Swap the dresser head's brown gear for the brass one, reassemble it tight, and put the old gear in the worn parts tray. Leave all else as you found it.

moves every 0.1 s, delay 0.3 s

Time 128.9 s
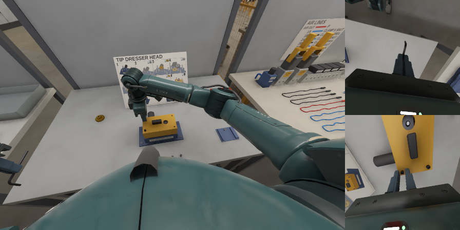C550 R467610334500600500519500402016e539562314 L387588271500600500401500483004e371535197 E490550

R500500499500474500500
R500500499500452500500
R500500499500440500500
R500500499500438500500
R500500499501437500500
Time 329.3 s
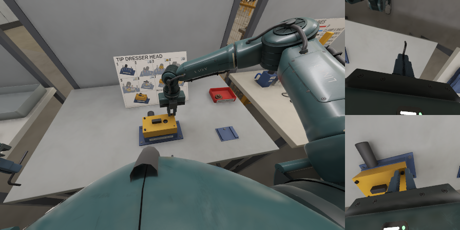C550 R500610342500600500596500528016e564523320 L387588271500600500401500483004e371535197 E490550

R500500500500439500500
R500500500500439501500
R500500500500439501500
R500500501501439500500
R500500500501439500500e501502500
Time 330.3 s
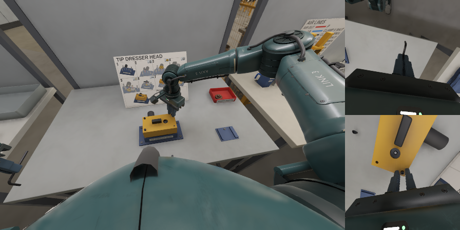C550 R500610342500600500427500568016e567528320 L387588271500600500401500483004e371535197 E490550

R500500500500439500500
R500500500500439499500
R500500500501443500484e500500500
R500500500500463500500
R500500500500486500500
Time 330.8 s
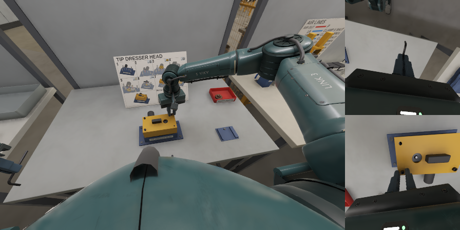C550 R500610342500600500406500466016e568530320 L387588271500600500401500483004e371535197 E490550

hold
R500500500500504500500
R500500500500525500500
R500500500500548500500
R500500500500559500500
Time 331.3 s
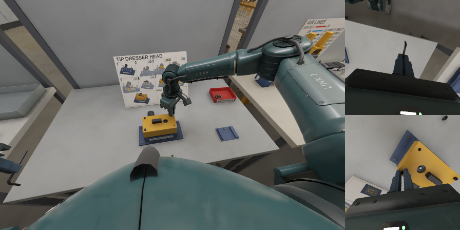C550 R500610342500600500447500415008e568530320 L387588271500600500401500483004e371535197 E490550

R500500500500561500500e498495500
R500500500499561500500
R500500500499561500500
R500500500500562500500
R500500500500562500500
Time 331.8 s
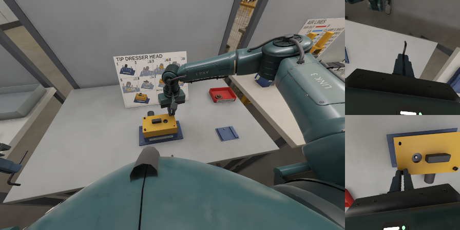C550 R500610342500600500402500478008e568530320 L386588271500600500401500483004e371535197 E490550

R500500500500562500500e497494500
R500500500500561500500
R500500500500561500500
R499500500500561500500
R499500501500562501500e497496500
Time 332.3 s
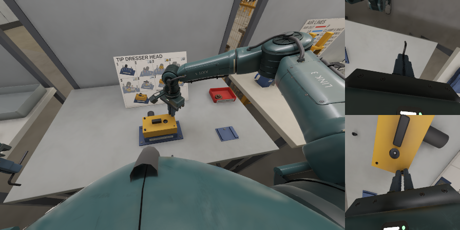C550 R500611342500600500438500578008e567528320 L387588271500600500401500483004e371535197 E490550

R499500501500561501500
R500500501500561500500
R500500501500561500500e496494500
R500500501500562500500
R500500501500562500500
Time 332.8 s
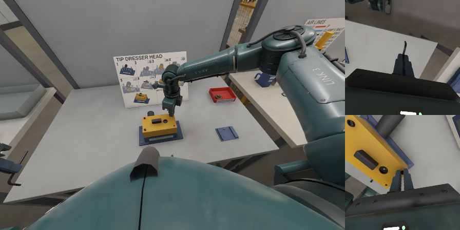C550 R500610342500600500533500595008e566526320 L386588271500600500401500483004e370535197 E490550

R500500501500562500500
R500500501500561500500e496492499
R500500501500561500500
R500500501500561500500
R500500501500562500500
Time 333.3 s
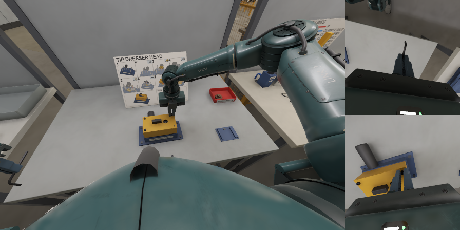C550 R500611342500600500600500501008e565523320 L387588271500600500401500483004e371535197 E490550

R500500500500562500500e493491499
R500500500500562500500
R500500500499557500500
R500500500499536500500
R500500500500514500500
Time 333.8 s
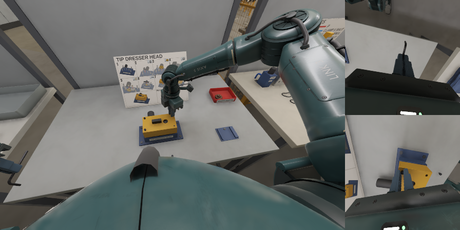C550 R500611342500600500545500411008e562519319 L386588271500600500401500483004e371535197 E490550

hold
hold
hold
R500500500500500500512
hold
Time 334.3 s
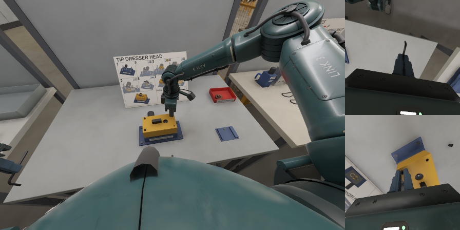C550 R500611342500600500492500400008e561517319 L387588271500600500401500483004e371535197 E490550

hold
hold
R500498500500496500500
R500489499500476500500
R500480498500454500500
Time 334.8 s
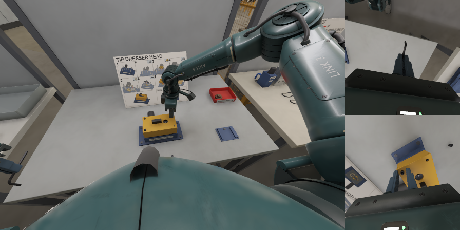C550 R500611342500600500492500400020e561517319 L387588271500600500401500483004e371535197 E490550

R501483493500443500500
R501492487500441500500
R501498482501441500500e506499499
R500499481501441500500
R500499481500441500500
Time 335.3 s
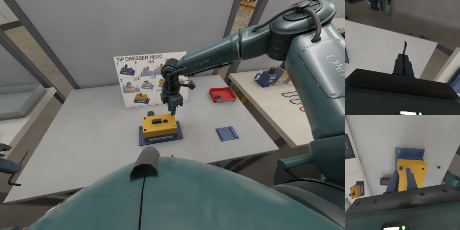C550 R500604340500600500554500416020e564516318 L387588271500600500401500483004e371535197 E490550

R500500480500440500500
R501501480500441500500
R501500481500441500500e502502500
R500500481500441500500e501501500
R500500481501441500500e502501500
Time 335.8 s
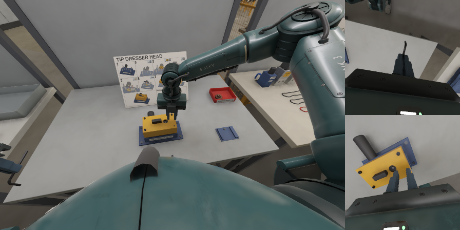C550 R500604331500600500600500497020e568517318 L387588271500600500401500483004e371535197 E490550

R500500480500441500500e502502500
R500500480500441500500e501501500
R500500481500441500500e501501500
R500500481500441500500e500501500
R501500480500441500500e500502500
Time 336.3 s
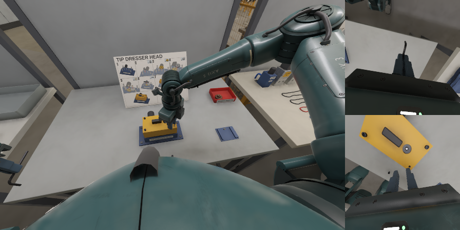C550 R501604320500600500550500587020e569518318 L387588271500600500401500483004e371535197 E490550

R500500480500441500500e500502501
R500500481500442500500e499502501
R500501480500441500500e495500500
R501501480500441500500e496499500
R501501481500441500500
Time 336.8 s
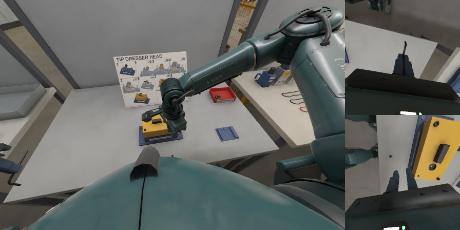C550 R501604310500600500447500585020e569518318 L387588271500600500401500483004e371535197 E490550

R500503483500441500500
R500508486500441500500
R500518490501441500500e489508502
R500529494501441500500e486512503
R500536497500441499500
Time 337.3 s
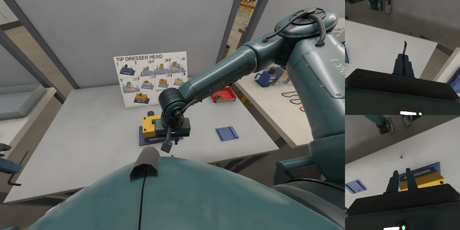C550 R501605299500600500401500484020e567519318 L386588271500600500401500483004e371535197 E490550

R500538499500441500500
R500539500500440500500
R500536500500445500500
R500522500500465500500
R500508500
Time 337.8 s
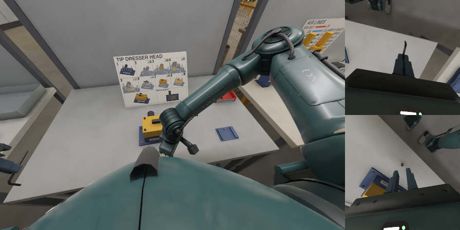C550 R501622297500600500468500405020e562526320 L387588271500600500401500483004e371535197 E490550

R500500500501498500500e497497500
Re498497500
hold
R500501500500500500497
R500504501
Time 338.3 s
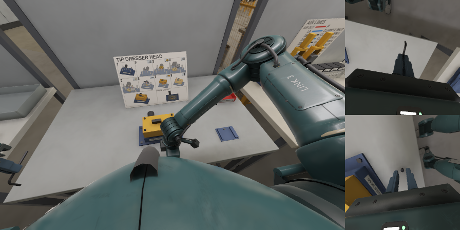C550 R501630297500600500509500400020e557531321 L386588271500600500401500483004e371535197 E490550

R500507500
R500509500
R500508500
R500505500
hold
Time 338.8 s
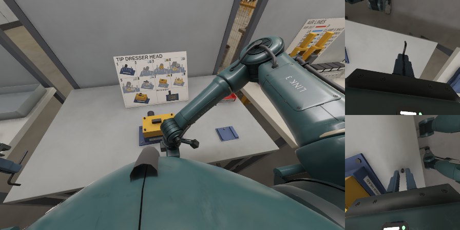C550 R501631297500600500510500400017e557532321 L387588271500600500401500483004e371535197 E490550

hold
R500500500500500500483
hold
hold
hold
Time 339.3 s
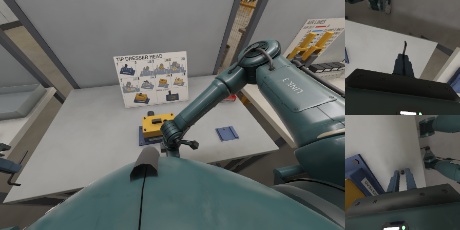C550 R501633297500600500510500400017e556533321 L387588271500600500401500483004e371535197 E490550

hold
hold
R500490499
R500479499500501500500
R501464500500503500500
R501454501499506500500
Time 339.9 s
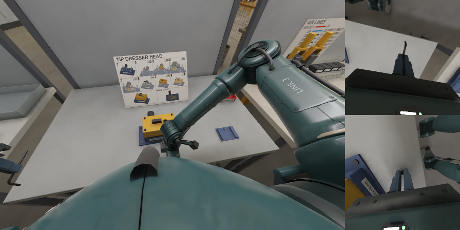C550 R501633297500600500510500400008e556533321 L387588271500600500401500483004e371535197 E490550

R500450502499508500500e514465494
R500453506500508500500
R502466519500508500500
R503481533500508500500
R503493546500508500500
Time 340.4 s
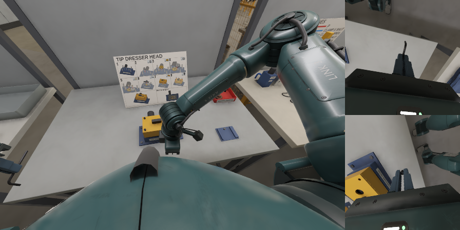C550 R501614297500600500502500400008e562520319 L386588271500600500401500483004e371535197 E490550

R503499550500508500500
R503503546500508500500
R503505537500507500500e501505501
R502504522501505500500
R501502508501502500500
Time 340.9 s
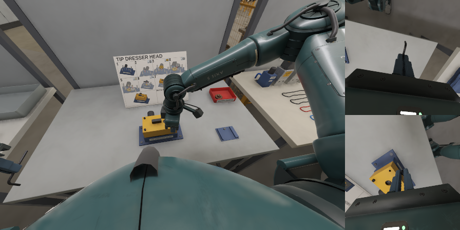C550 R502604315500600500487499401008e570516317 L387588271500600500401500483004e371535197 E490550

hold
hold
hold
hold
R500504500
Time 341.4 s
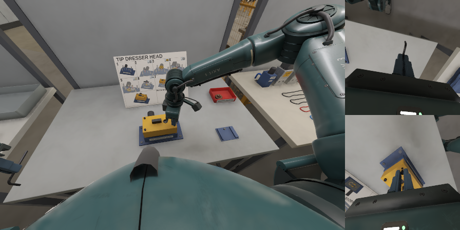C550 R503606325500600500480500402008e571518318 L387588271500600500401500483004e371535197 E490550

R500508500
R500509500
R500507499
R500506499
R500505500
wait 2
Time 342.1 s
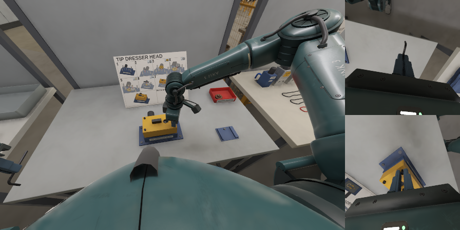C550 R503608325500600500480500402008e570520318 L387588271500600500401500483004e371535197 E490550

hold
R501500500500523500500
R501500500500547500500
R501501500499557500500e496496500
R500501500499558500500
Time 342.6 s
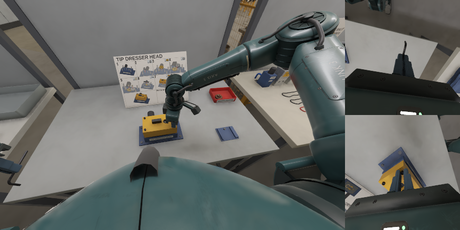C550 R503610325500600500480500402008e570520318 L387588271500600500401500483004e371535197 E490550

R500501500499558500500
R500501500499558500500e498495499
R500501500500558500500
R500501499500558500500
R500501499500558500500
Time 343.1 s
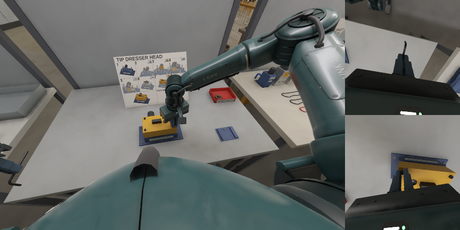C550 R503611325500600500409500459008e569519318 L387588271500600500401500483004e371535197 E490550

R500501499500558501500e496494499
R500501499500558501500
R499501499499558500500
R499501499499557500500e495494499
R499501499500557501500
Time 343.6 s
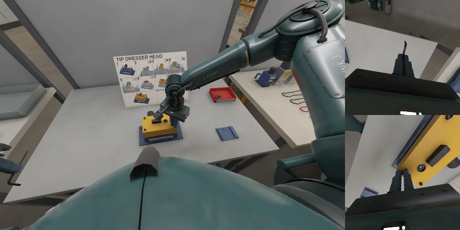C550 R503610325500600500414500551008e567516318 L386588271500600500401500483004e370535197 E490550

R499501500500558501500
R499501500500558500500e502504501
R499501500500558500500
R499501500500558501500
R499501500500558501500
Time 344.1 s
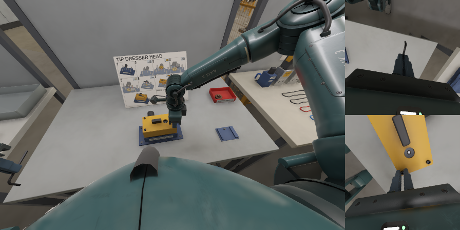C550 R504610325500600500511500599008e565512317 L387588271500600500401500483004e371535197 E490550

R499501500500558500500e502504501
R499501501499558500500
R499501501499558501500
R499501501500558500500
R500501501500558500500e500500500
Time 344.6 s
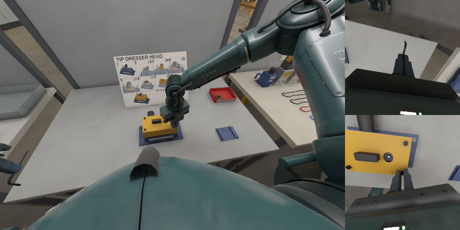C550 R504610325500600500587500549008e565513317 L387588271500600500401500483004e371535197 E490550

R500501501500558500500
R500501501500558500500
R500501501500558500500
R500501501500554500500
R500501500500535500500
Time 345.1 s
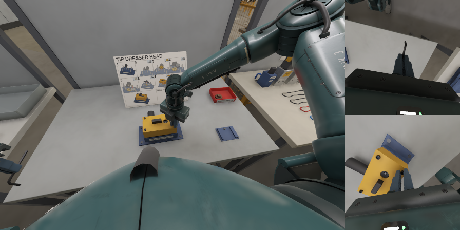C550 R503610325500600500586500448008e565513317 L387588271500600500401500483004e371535197 E490550

hold
hold
hold
R500501500500498500510
R500501500500492500508
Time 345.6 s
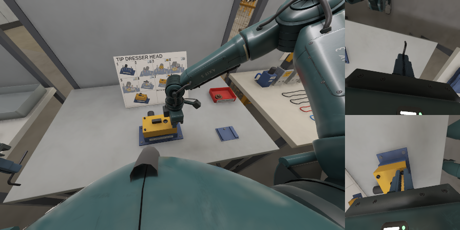C550 R503610325500600500519500402008e564511317 L387588271500600500401500483004e371535197 E490550

R500501500500472500500
R500500500500451500500
R501500500500441500500
R501499500501439500500
R501499500501439500500
